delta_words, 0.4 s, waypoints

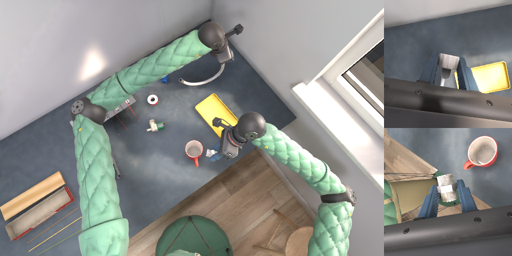R 76 870 166, -51 82 -27, 18 41 89, 32. L 149 835 572, 43 87 25, 24 16 -96, 32. Base. Camera 1125, 0 96 30, 100 0 0

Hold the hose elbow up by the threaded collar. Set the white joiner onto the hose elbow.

R right 73 up 55 away 65 tipnear 12 cw 8 tipleft 3 close 32 L left 48 up 42 near 119 tipaway 14 cw 22 tipleft 1 close 32 B500500500
